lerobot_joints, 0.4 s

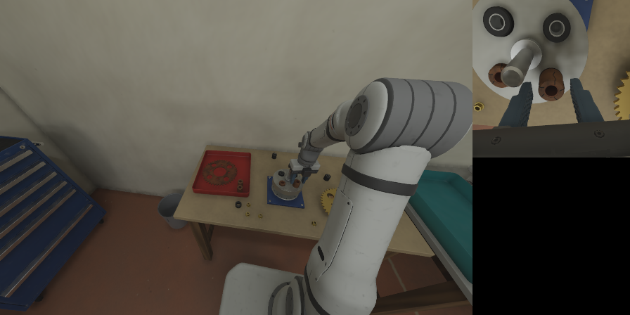R joints 4 20 116 0 44 -17, 517 -33 135, 1 0 -100, 21 -98 0, 43. Torso joints 465. Base. Head 10 42. Camera 6 165 703, 73 13 -67, 18 -98 0
{"j1.pos": 4.2, "j2.pos": 20.0, "j3.pos": 115.9, "j4.pos": 0.1, "j5.pos": 43.8, "j6.pos": -16.5, "grip.pos": 39, "t1.pos": 464.8, "forward.pos": 0.0, "left.pos": 0.0, "turn_left.pos": 0.0, "pan.pos": 10.1, "tilt.pos": 42.0}

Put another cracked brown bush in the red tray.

{"j1.pos": 4.2, "j2.pos": 21.9, "j3.pos": 116.8, "j4.pos": 0.2, "j5.pos": 41.0, "j6.pos": -16.5, "grip.pos": 39, "t1.pos": 464.9, "forward.pos": -0.1, "left.pos": 0.0, "turn_left.pos": 0.0, "pan.pos": 10.0, "tilt.pos": 42.0}
